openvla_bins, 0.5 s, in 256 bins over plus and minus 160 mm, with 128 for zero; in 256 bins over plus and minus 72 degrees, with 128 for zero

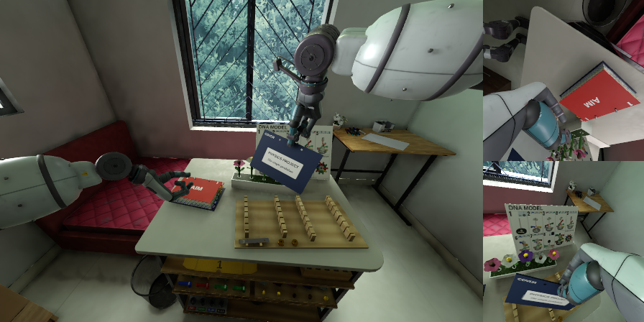R 170 -65 532, -31 87 39, 73 -5 68, 0, tips 21 50 153, 26 67 155, 9 56 79. L -220 78 659, 63 -24 74, -28 -96 -7, 6, tips 21 -39 153, 23 -77 155, 9 -54 93. Base. Head 0 32. Camera 572, 0 -85 -53

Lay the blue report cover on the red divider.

46 117 152 107 150 166 0 128 128 128 128 128 128 128 128 128 145 105 125 158 174 122 14 128 128 128 128 128 128 128 128 128 128 128 128 128 128
